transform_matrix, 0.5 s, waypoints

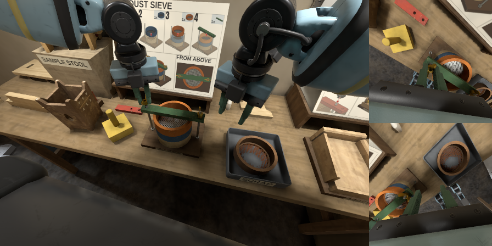R 485 -28 972, 0 0 -100, -41 -91 0, 48. L 493 233 950, 0 0 -100, 44 -90 0, 15. Base. Camera 205 21 1251, 60 17 -78, 28 -96 0
right matrix: 0.914 -0.405 0.001 0.485 -0.405 -0.914 -0.005 -0.028 0.003 0.004 -1.000 0.972; gripper: 0.048
left matrix: 0.897 0.443 -0.001 0.493 0.443 -0.897 -0.003 0.233 -0.002 0.002 -1.000 0.950; gripper: 0.015
base: 0.000 0.000 0.000

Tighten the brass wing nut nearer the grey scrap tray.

left matrix: 0.941 0.338 -0.002 0.493 0.338 -0.941 -0.002 0.233 -0.003 0.001 -1.000 0.938; gripper: 0.000
